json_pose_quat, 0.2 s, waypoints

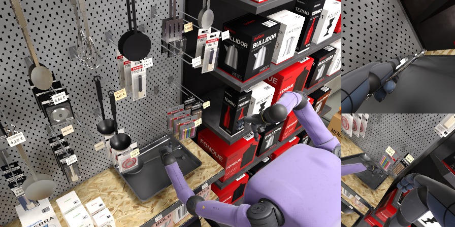R 347 49 1309, 0 0 -100, 100 0 0, 83, tips 17 -11 104, 26 92 107, 7 92 107. L 746 200 904, 30 -29 -91, -91 19 -36, 0, tips 58 -82 67, 26 -20 52, 7 -20 52. Camera -182 889 2250, 59 -46 -66, -61 -79 0
{"right": {"position": [0.347, 0.049, 1.309], "rotation": [0.000, -0.707, -0.707, 0.001], "gripper": 0.083, "thumb": [0.017, -0.011, 0.104], "index": [0.026, 0.092, 0.107], "middle": [0.007, 0.092, 0.107]}, "left": {"position": [0.746, 0.200, 0.904], "rotation": [0.030, -0.599, 0.771, -0.214], "gripper": 0.000, "thumb": [0.058, -0.082, 0.067], "index": [0.026, -0.020, 0.052], "middle": [0.007, -0.020, 0.052]}}

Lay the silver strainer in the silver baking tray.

{"right": {"position": [0.348, 0.049, 1.309], "rotation": [0.000, -0.707, -0.707, 0.000]}, "left": {"rotation": [0.030, -0.598, 0.772, -0.213], "thumb": [0.059, -0.081, 0.068], "index": [0.026, -0.073, 0.102], "middle": [0.007, -0.073, 0.102]}}
